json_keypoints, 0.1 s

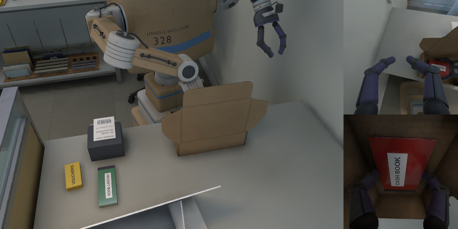R 433 -53 20, 7 24 -97, -96 27 0, 94, tips 0 -55 146, 0 55 147. L 448 200 303, 65 -1 -76, -1 -100 0, 24, tips 0 21 146, 0 -20 147. Base. Camera 1083 -511 832, -66 33 -67, 46 89 -2
{"right": {"points": [424.4, -82.1, 136.1, 488.2, -68.2, 20.3, 378.3, -37.4, 19.8], "thumb": [0.0, -55.5, 146.4], "index": [0.0, 55.2, 146.9]}, "left": {"points": [370.1, 200.7, 394.3, 448.1, 177.7, 303.4, 448.8, 221.6, 303.4], "thumb": [0.0, 20.7, 146.1], "index": [0.0, -19.8, 146.5]}, "base": [0.0, 0.0, 0.000]}

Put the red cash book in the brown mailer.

{"right": {"points": [424.4, -82.6, 145.7, 487.6, -68.4, 29.9, 378.9, -38.0, 29.4], "thumb": [0.0, -56.0, 146.4], "index": [0.0, 56.2, 147.4]}, "left": {"points": [370.0, 200.6, 394.2, 448.1, 177.8, 303.3, 448.7, 221.6, 303.4], "thumb": [0.0, 20.9, 146.1], "index": [0.0, -19.6, 147.0]}, "base": [0.0, -0.1, 0.000]}
